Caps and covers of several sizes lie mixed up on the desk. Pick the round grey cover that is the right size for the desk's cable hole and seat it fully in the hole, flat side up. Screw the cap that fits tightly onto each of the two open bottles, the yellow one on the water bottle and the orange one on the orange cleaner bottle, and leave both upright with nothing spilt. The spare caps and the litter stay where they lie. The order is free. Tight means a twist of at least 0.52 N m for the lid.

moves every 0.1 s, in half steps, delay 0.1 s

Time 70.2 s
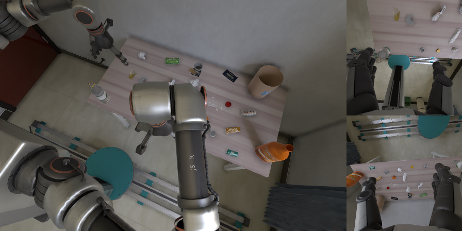C569 R492632287500600500408500539126t500425645i523574647m500574647r477574647e507587206 L430656381500600500592500461126t500576645i523426647m500426647r477426647e349612385

hold
B500505504
B500519513
B500534524
B501543530
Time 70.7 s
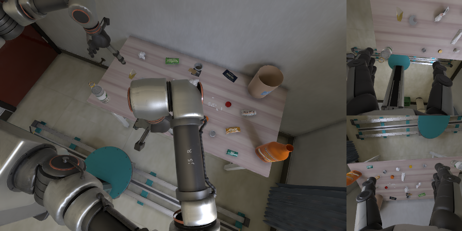C569 R489633291499600500407499537126t500425645i523574647m500574647r477574647e505587210 L424656383499600500593501463126t500576645i523426647m500426647r477426647e344612386

B502542530
B502532522
B501515510
hold
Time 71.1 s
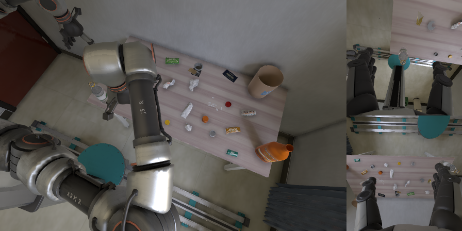C569 R467631310501600499404501529126t500425645i523574647m500574647r477574647e493587229 L396657397501600499596499471126t500576645i523426647m500426647r477426647e317612391

hold
hold
hold
hold
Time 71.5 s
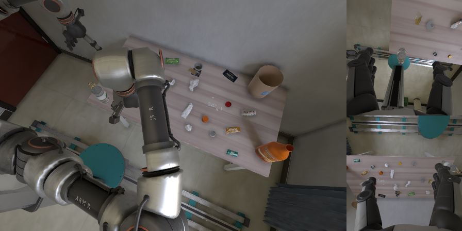C569 R471632307499600500404499529126t500425645i523574647m500574647r477574647e493587229 L400656394500600500596500470126t500576645i523426647m500426647r477426647e317612391

hold
hold
hold
hold
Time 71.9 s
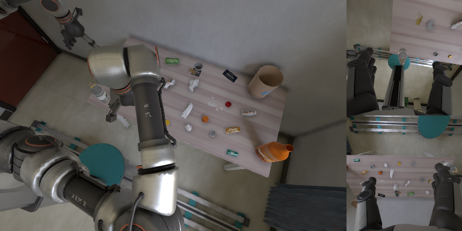C569 R470632308500600500404500529126t500425645i523574647m500574647r477574647e493587229 L399656395500600500596500471126t500576645i523426647m500426647r477426647e317612391

hold
R496504501e500506500 L496506503e500506500
R500518500e500518500 L500518500e500518500
R502532500e500530500 L502530498e500532500
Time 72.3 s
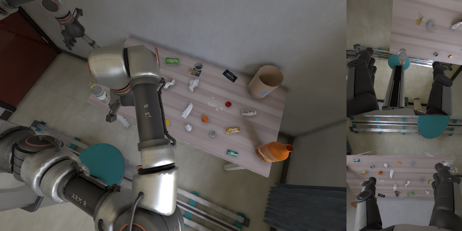C569 R469633308500600500404500529126t500425645i523574647m500574647r477574647e493588229 L398658395500600500596500471126t500576645i523426647m500426647r477426647e317613391

R502542500e500540500 L502542500e500540500
R500552500e502546500 L500552502e500546500
R500546500e502542500 L500546500e500542500
R500536500e500534500 L500536500e500536500
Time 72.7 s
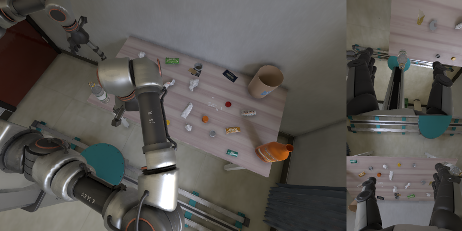C569 R469643308500600500404500529126t500425645i523574647m500574647r477574647e493596229 L398667395500600500596500471126t500576645i523426647m500426647r477426647e317621391

R500534500e498532500 L500532500e500534500
R500536500e498538500 L500536500e500538500
R500542500e500544500 L500542500e500542500
R500542500e500544500 L500544500e500542500
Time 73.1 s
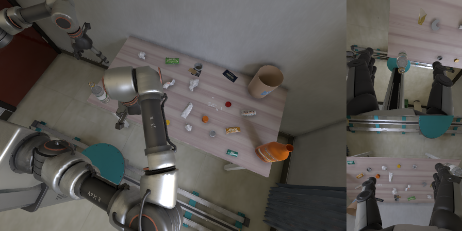C569 R469651308500600500404500529126t500425645i523574647m500574647r477574647e493604229 L398675395500600500596500471126t500576645i523426647m500426647r477426647e317629391

R500542500e500542500 L500542500e500542500
R500540500e500540500 L500538500e500540500
R500540500e500540500 L500540500e500540500
R500540500e500540500 L500540500e500540500
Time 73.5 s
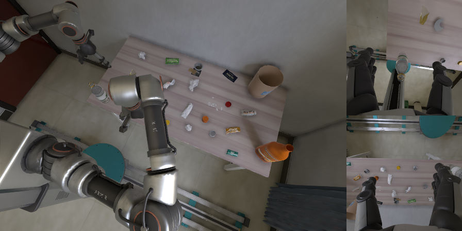C569 R469660308500600500404500529126t500425645i523574647m500574647r477574647e493613229 L398685395500600500596500471126t500576645i523426647m500426647r477426647e317639391

R500538500e500540500 L500538500e500540500
R500532500e498536500 L500532500e500536500
R500520500e498526500 L500520500e500526500
Re500512500
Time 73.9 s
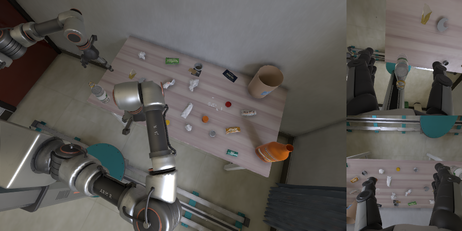C569 R469668308500600500404500529126t500425645i523574647m500574647r477574647e493622229 L398692395500600500596500471126t500576645i523426647m500426647r477426647e317647391

hold
hold
hold
L500502500
Rr500501500
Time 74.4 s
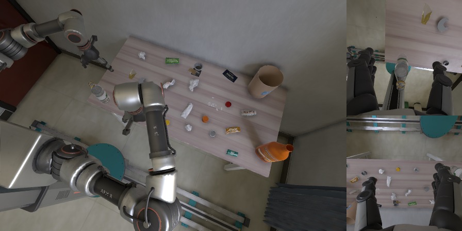C569 R469668308500600500404500529126t500425645i523574647m500574647r477574647e493623229 L399693395500600500596500471126t500576645i523426647m500426647r477426647e317648391

Rr500507497
Rr500516492
Rr500518490
Rr500519487
Rr500514490
